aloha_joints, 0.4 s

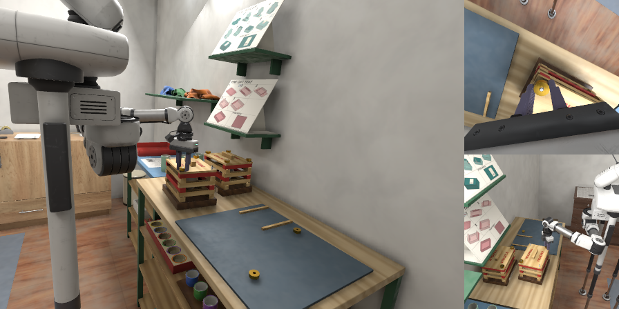R joints -100 97 77 125 77 97 117, 546 226 184, 0 0 -100, -60 80 0, 29. Torso joints 646. Base. Camera 116 -753 490, 55 80 -21, 83 -55 9
[-1.744, 1.692, 1.340, 2.186, 1.336, 1.687, 2.034, 0.26, 0.646, 0.000, 0.000, 0.000]

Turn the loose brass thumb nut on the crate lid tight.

[-1.741, 1.692, 1.340, 2.186, 1.336, 1.687, 2.040, 0.37, 0.646, 0.000, 0.000, 0.000]
